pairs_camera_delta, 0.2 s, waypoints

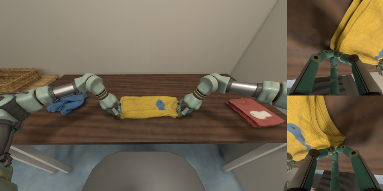R 225 109 589, -38 70 60, 46 71 -54, 1, tips 0 -9 145, 8 5 147, -6 4 145. L -153 109 590, 37 71 60, 46 -70 54, 2, tips 0 6 147, 8 -7 147, -6 -8 145. Base. Head 0 40. Camera 1292, 0 -76 -65

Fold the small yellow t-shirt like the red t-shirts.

R: position x=+0 y=-9 z=-6 rotation rx=+1.4 ry=+0.4 rz=+0.3 grip=+41 thumb thumb_x=+0 thumb_y=+29 thumb_z=-21 index index_x=-39 index_y=-22 index_z=-39 middle middle_x=+33 middle_y=-19 middle_z=-33 | L: position x=+0 y=-9 z=-6 rotation rx=+1.9 ry=-0.4 rz=-0.3 grip=+42 thumb thumb_x=+0 thumb_y=-32 thumb_z=-24 index index_x=-38 index_y=+23 index_z=-38 middle middle_x=+33 middle_y=+24 middle_z=-34
